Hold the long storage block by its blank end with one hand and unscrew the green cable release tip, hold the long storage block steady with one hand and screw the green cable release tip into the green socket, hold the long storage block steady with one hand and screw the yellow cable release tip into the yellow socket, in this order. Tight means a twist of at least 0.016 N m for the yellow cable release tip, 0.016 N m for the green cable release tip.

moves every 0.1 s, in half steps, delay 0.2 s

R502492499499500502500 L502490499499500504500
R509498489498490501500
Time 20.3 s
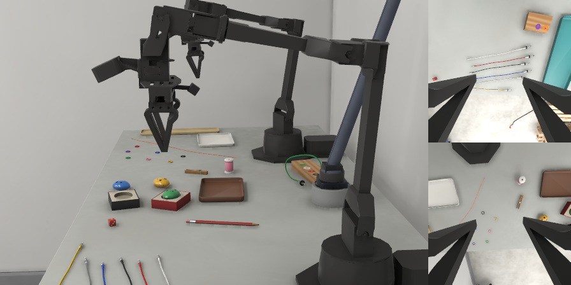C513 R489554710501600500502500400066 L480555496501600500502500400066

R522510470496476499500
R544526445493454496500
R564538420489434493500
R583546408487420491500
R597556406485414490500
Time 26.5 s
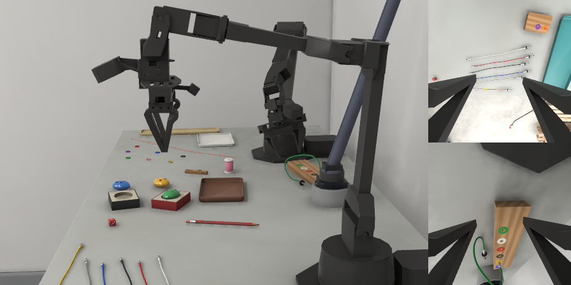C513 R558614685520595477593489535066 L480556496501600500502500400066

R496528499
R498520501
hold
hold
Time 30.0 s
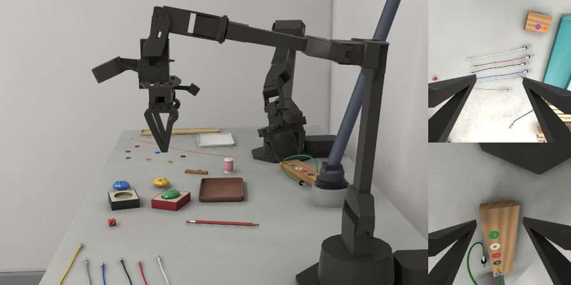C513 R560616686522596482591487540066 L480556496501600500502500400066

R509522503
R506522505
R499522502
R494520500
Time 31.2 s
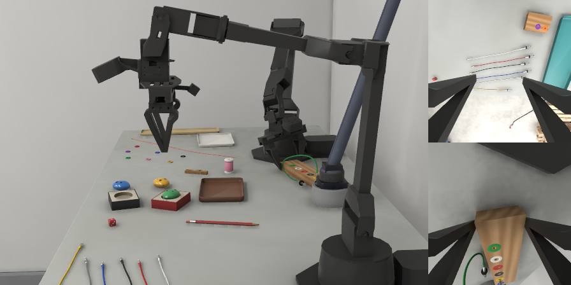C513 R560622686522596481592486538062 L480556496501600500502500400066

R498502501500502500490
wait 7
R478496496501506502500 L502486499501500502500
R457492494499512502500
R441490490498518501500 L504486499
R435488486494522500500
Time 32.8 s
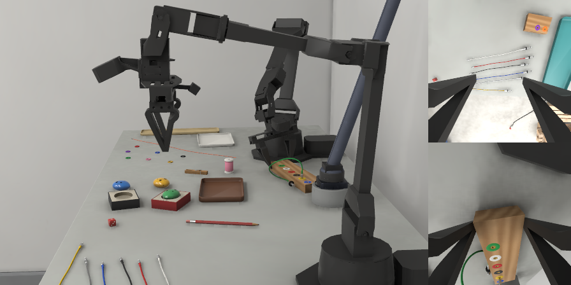C513 R550621686520595477595487529061 L480555496502600500502500400066

R435490463480526502500 L499500523503512503500
R440490459478526502500 L496510551506526505500
R447490455475524505500 L500520590508544506500
R453492454471520509500 L505526622511556507500
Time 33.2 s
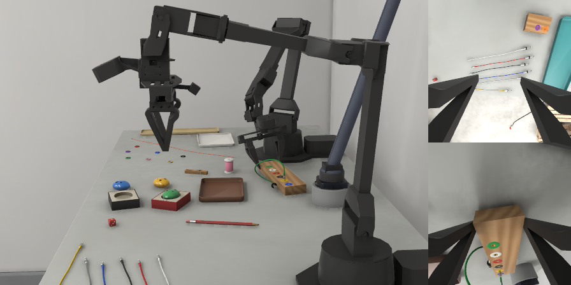C513 R541621682517593468598489518061 L480556497502600500500500400051

R461488447468516512500 L512530640513564509500
R469484445466514512500 L520532646515568508500
R479482444465512508500 L532534643517568508500
R482478441464512504500 L542532640517568508500
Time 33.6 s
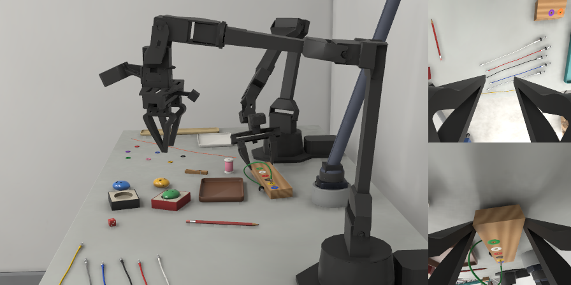C513 R535619675509588453599496512060 L480562514501600505472505404040

R485472436462510499500 L553530637517566508500
R483466430460510493500 L563526636517566508500
R482462426457510488500 L574524630517564508500
R482458420454510485500 L585524623516564506500
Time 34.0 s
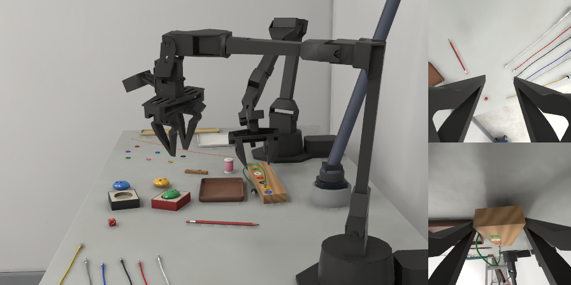C513 R533616666505577437600501508060 L486569535504599512440512421040

R485458415451510483490 L590526615516562506500
R489462414451510483500 L593530610518560505500
R491466415450510486500 L595540609515558502500
R492468417450508488500 L596548611515554500500
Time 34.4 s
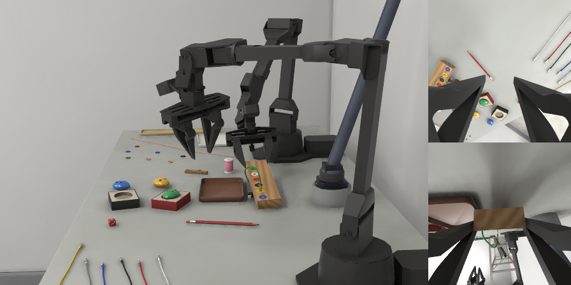C513 R532612657507563423600496506059 L495575551508598516420516442040

R491472421451510490500 L599554610512548499500
R492476425452510491500 L601562608510540497500
R492480431455508495500 L597564609
R494486439458508498500 L588564607
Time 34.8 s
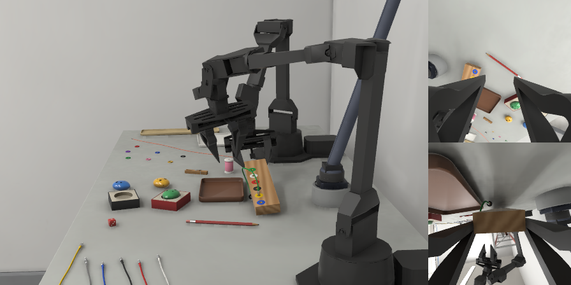C513 R531609644508540409599490504060 L511584569514597520406520472040

R495488456468506499500 L577558596
L563548577
L544532550
hold
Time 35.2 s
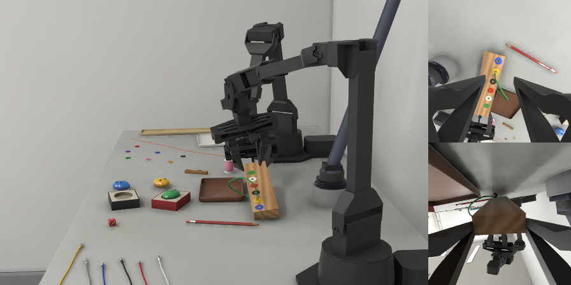C513 R531609637505523403599488502060 L524593584516597520404521480040

hold
L504500507
hold
hold
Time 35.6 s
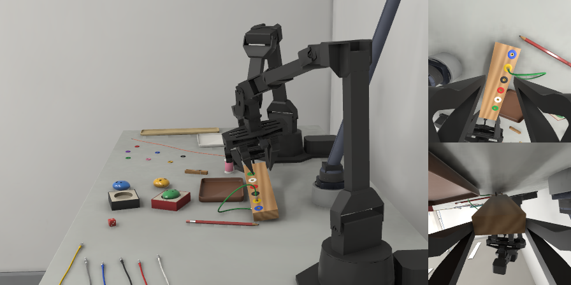C513 R531609636504522402599488502060 L528596589517597520404521480040

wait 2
R496484493 L501496504502500501500
R494482495
R495482497
L503496503
hold
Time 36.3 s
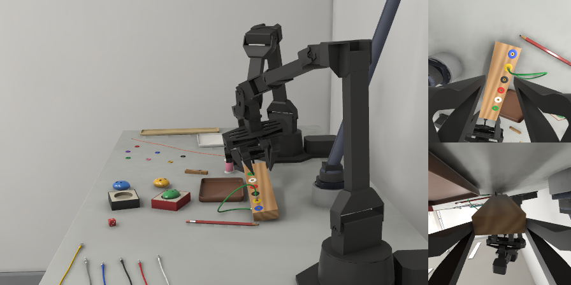C513 R531609636505522402599488502060 L528597589516597520404520480040

hold
L497502505497472497490
L494510508493446492500
L487522506488424489500
L482532503486416488500
L480536502485412486500
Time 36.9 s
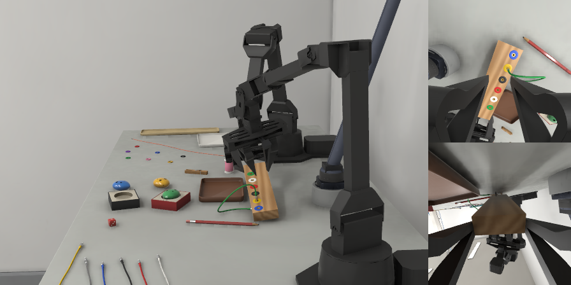C513 R531609637505522402599488502060 L528597589516597521409522464030

L482536501485410484500
L485534505486410481500
L487534506486414481500
L491524505492438486500
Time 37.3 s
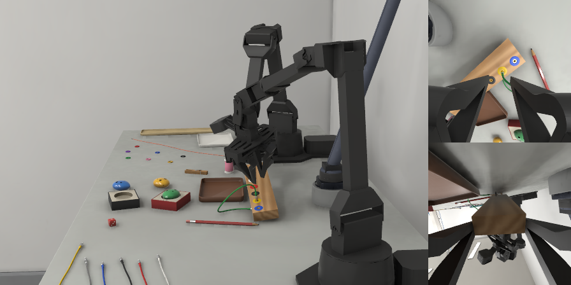C513 R531609637505522402599488502060 L525603590514597519439524425030

L495514504
hold
hold
hold
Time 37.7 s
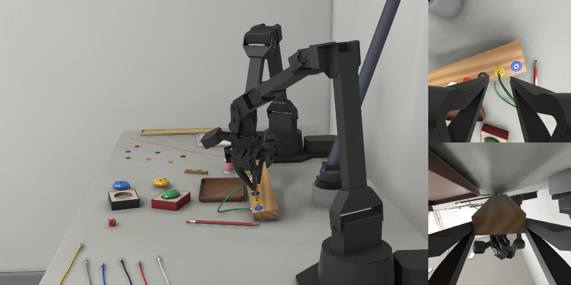C513 R531609637505522402599488502060 L524607590515597519468523408030

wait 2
L506516507500498500492
L514532511
L517542514500500500500
L517542514502510501497
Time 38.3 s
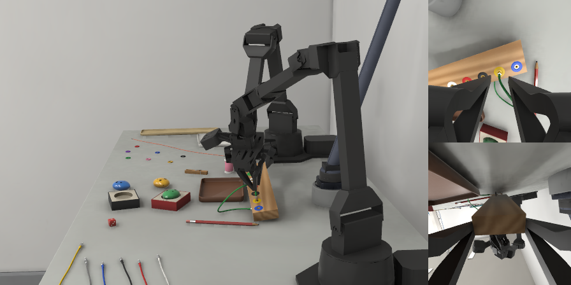C513 R531609637505522402599488502060 L524609591515597518468522408022

L510530512509542508500
L507520510515580514500
L502508508519610522500
L502500506522624525500
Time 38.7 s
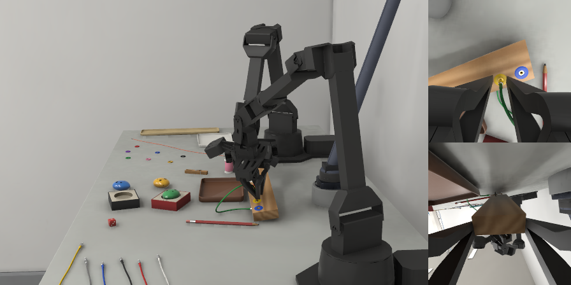C513 R531609637505522402599488502060 L526614592515597518452524416019

L500496506522628525500
L500494506522628525500
L501494504522628525500
L501492504522628525500
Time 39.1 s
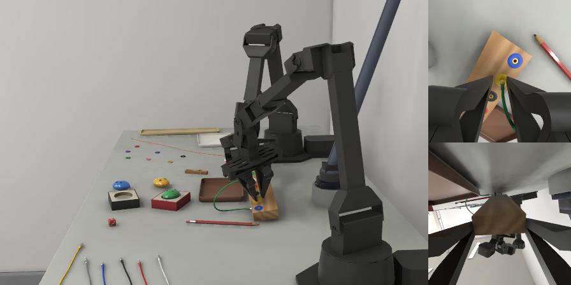C513 R531609637505522402599488502060 L526615593516597518407521470019

L501492504522628525500
L501490504523628527500
L499490504523628527500
L499488504523628527500
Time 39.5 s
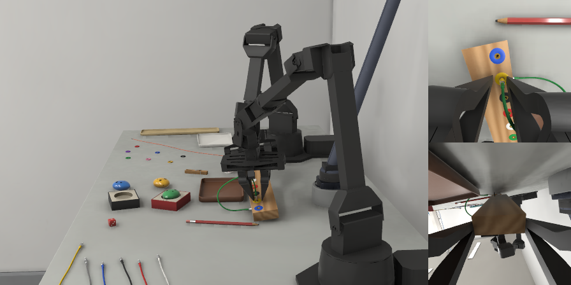C513 R531609637505522402599488502060 L526615593516597518409507540019

L500478506525628528500
L500470508528628529500
L500468508528628531500
L500470508528628531500
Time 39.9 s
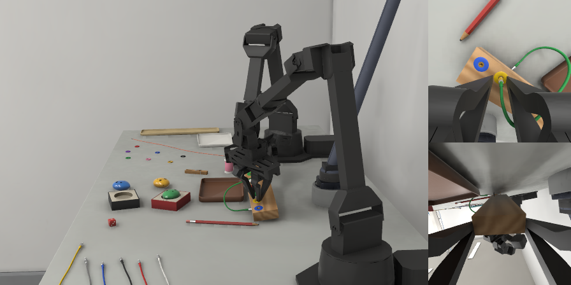C513 R531609637505522402599488502060 L526615592516597518458490590019

L500470508528628529500
L500472506525620528500
L500472506521588521500
hold
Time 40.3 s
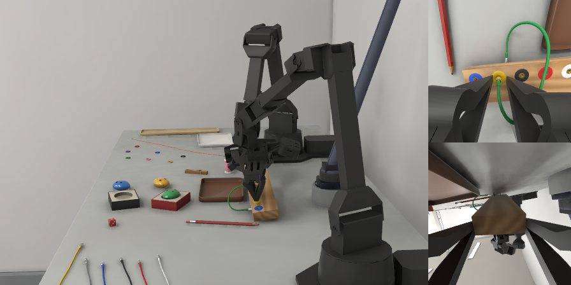C513 R531609637505522402599488502060 L526615593515597519528478593019

hold
hold
L500472506507502504500
hold
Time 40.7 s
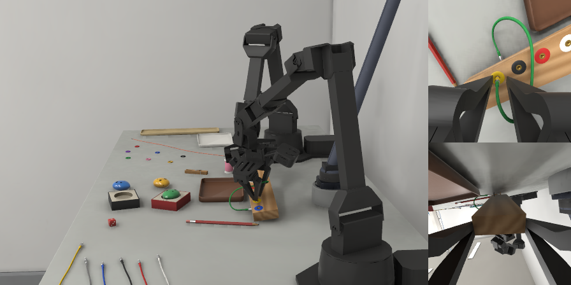C513 R531609637505522402599488502060 L526615593515597519548476584019

hold
L495472504507500504500
L490472503
L488472503507498504500
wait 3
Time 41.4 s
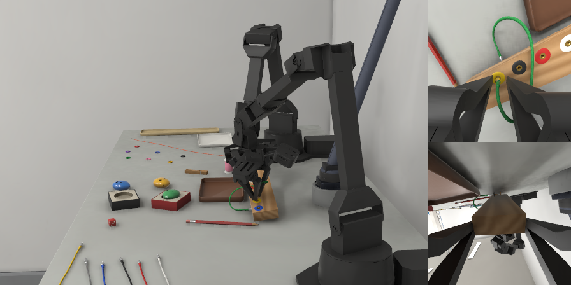C513 R531609637505522402599488502060 L526615592515597519548476585019

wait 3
L495476506505500503481
L497480505
L497482505
L497482505502492501500
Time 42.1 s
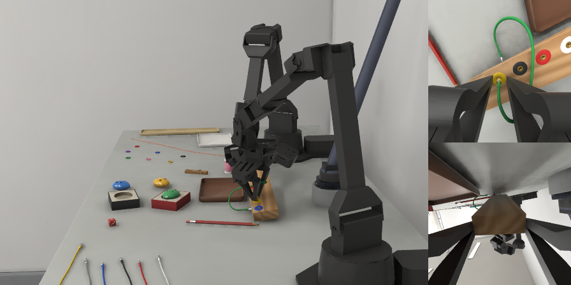C513 R531609637505522402599488502060 L526615592515597519548476585013

L498482507498458494500
L497482505492418486500
L497482505487386479500
L497482505484372475500
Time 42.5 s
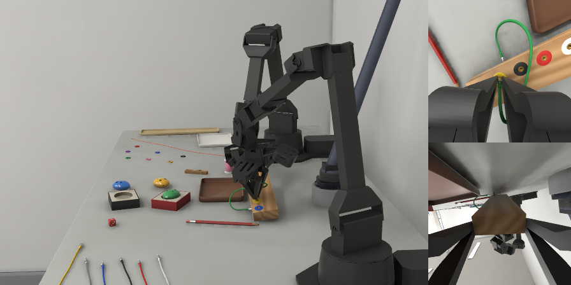C513 R531609637505522402599488502060 L526615592515597519538477590006

L495482506484368475500
L495482506484366475500
L495482506484366475500
L495482506484366475500
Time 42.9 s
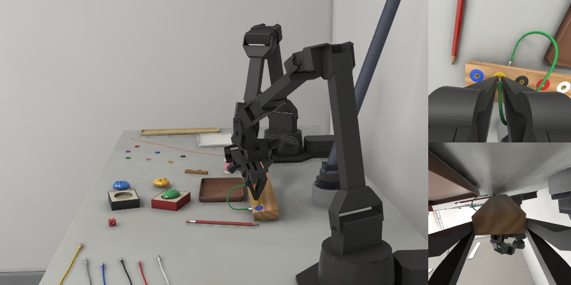C513 R531609637505522402599488502060 L526615592515597519468487594006

L495482506482366476500
L495482506482366476500
L497482505482366476500
L497482505484368475500
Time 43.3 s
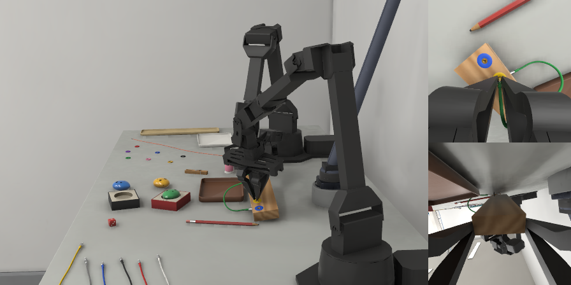C513 R531609636505522402599488502060 L526615592515597519412505547006

L497482503484368475500
L497482503484368475500
L497482503484366474500
L497482505484366474500
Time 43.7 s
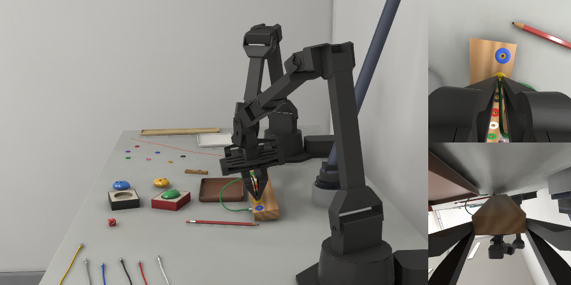C513 R531609636505522402599488502060 L526615592515597519403518483006

L497482505484366474500
L495482506484366474500
L495482506484366474500
L496482507484366474500
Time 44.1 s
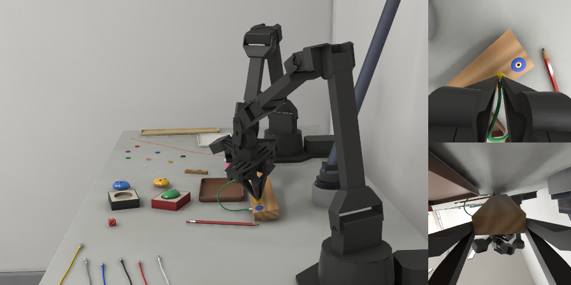C513 R531609636505522402599488502060 L525615592515597519445524420006

L496482507484366475500
L498482507484366475500
L498482507484366475500
L498482509485372477500
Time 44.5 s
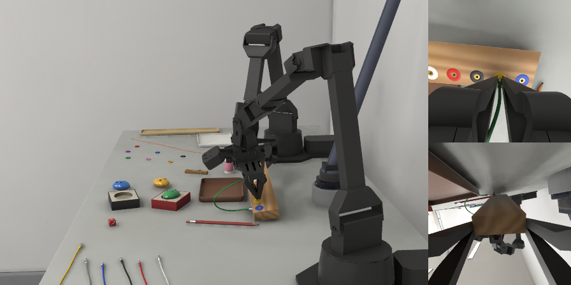C513 R531609636505521402599488502060 L525615592515597519527514405006

L498482509491408484500
L498482509497448490500
hold
hold
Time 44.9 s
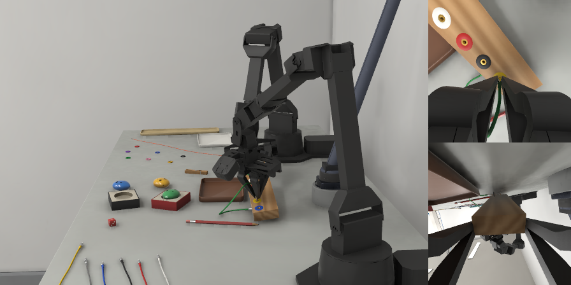C513 R531609637505521402599488502060 L525615592515597518580499440006

L498482509504498501513
hold
hold
hold
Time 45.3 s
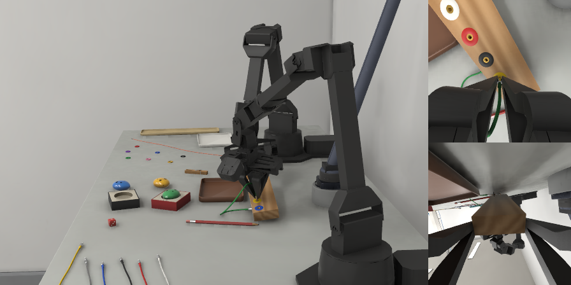C513 R531609637505521402599488502060 L525615592515597518582498443013

L498482509505506503500
L498482509511540509500
L498482509518580518500
L498482509522614525500
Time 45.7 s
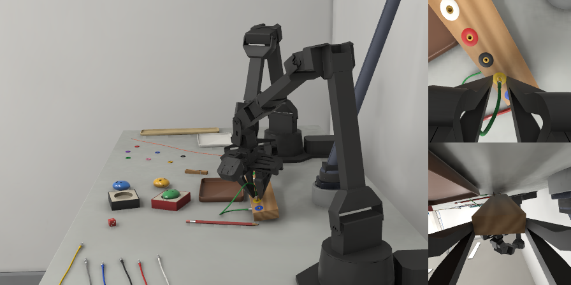C513 R531609637505521402599488502060 L525615592515597518579499439019

L498482507525628528500
L496482507525632528500
L496482507526634530500
L496482507526632530500
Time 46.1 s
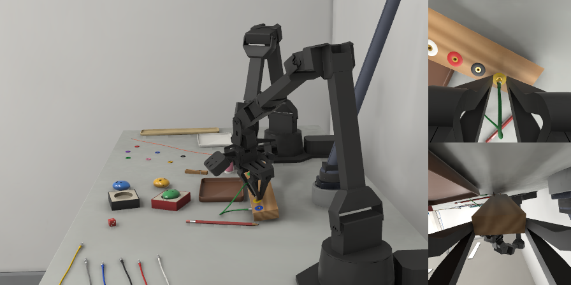C513 R531609637505521402599488502060 L526615592515597518525514404019

L496482507525632528500
L496482507526632530500
L496482507526634530500
L496482507526634530500
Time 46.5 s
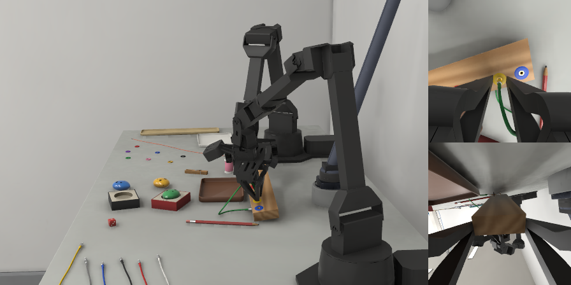C513 R531609637505521402599488502060 L526615592515597518451524416019

L498482507526632530500
L498482507526632530500
L498482507526632530500
L497482505526634530500
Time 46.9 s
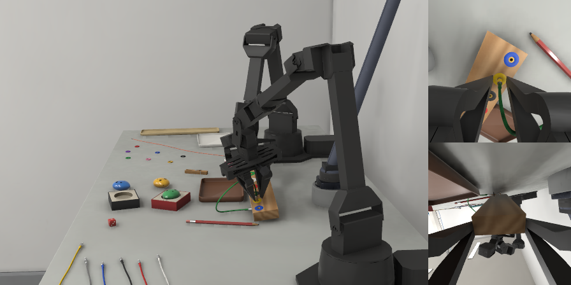C513 R531609637505521402599488502060 L525615592515597519405520475019

L497482505526634530500
L497482505526634530500
L497482505525632528500
L498482507525632528500
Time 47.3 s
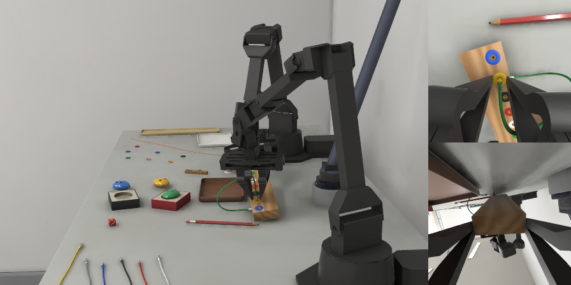C513 R531609637505521402599488502060 L525615592515597519413505548019

L498482507525632528500
L498484507526632530500
L498484507526632530500
L498484507526632530500
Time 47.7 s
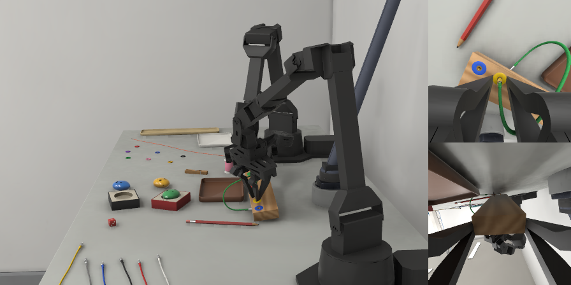C513 R531609637505521402599488502060 L525615592515597519469487594019

L498484507523626529500
L498484507518592520500
L498484507512552513500
hold
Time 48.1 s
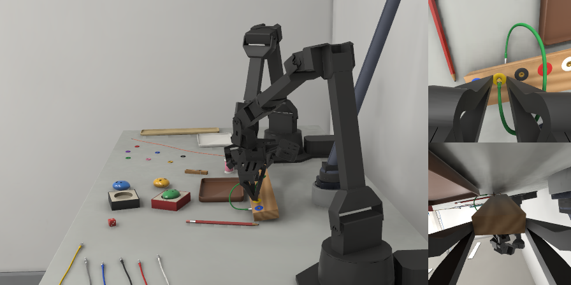C513 R531609637505521402599488502060 L525615592515597519538477590019

hold
hold
hold
hold
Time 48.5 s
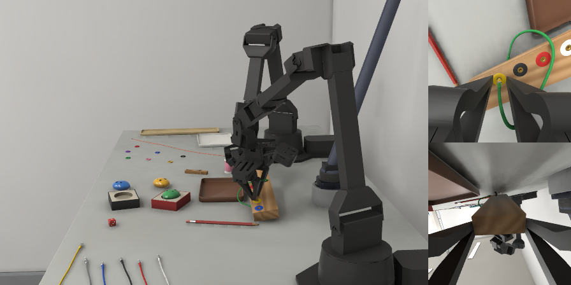C513 R531609637505521402599488502060 L525615592515597519545476586019

hold
hold
hold
hold
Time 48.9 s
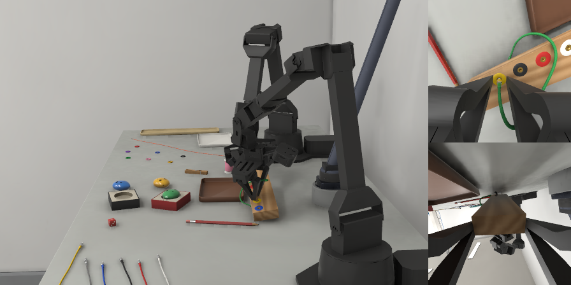C513 R531609637505521402599488502060 L525615592515597519545476586019

hold
hold
hold
L499484504505500503481
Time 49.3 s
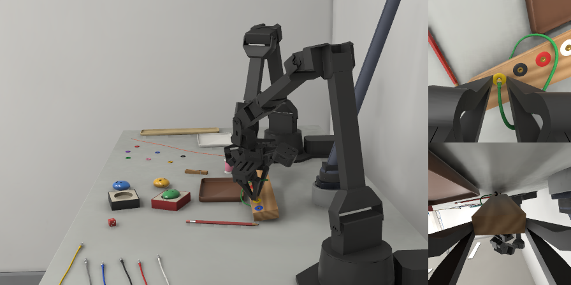C513 R531609637505521402599488502060 L525615592515597519545476586019

hold
hold
L499484504502492501500
L500484506498458492500
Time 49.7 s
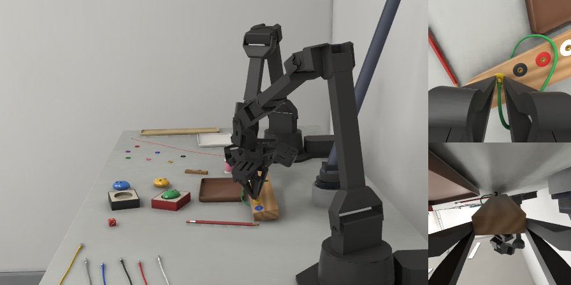C513 R531609637505521402599488502060 L525615592515597519546476586006

L502484506492418486500
L502484506487388479500
L502484506484374475500
L502484506484370475500
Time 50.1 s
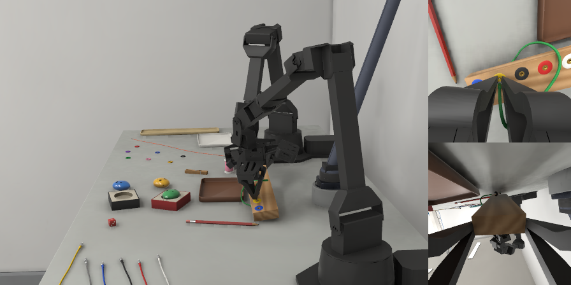C513 R531609637505521402599488502060 L525615592515597519512479597006

L502484506484368475500
L500484506484368475500
L500484506484368475500
L500484506484368475500
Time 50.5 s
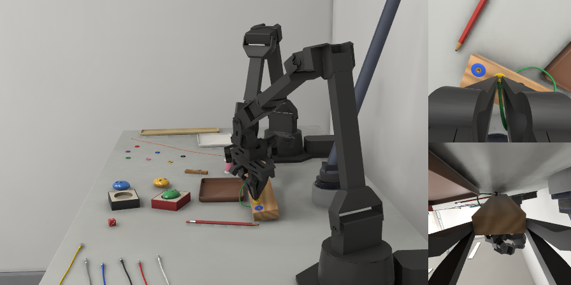C513 R531609637505521402599488502060 L525615592515597519441494581006

L500484508484366475500
L500484508484366475500
L500484508484368475500
L500484508484368475500
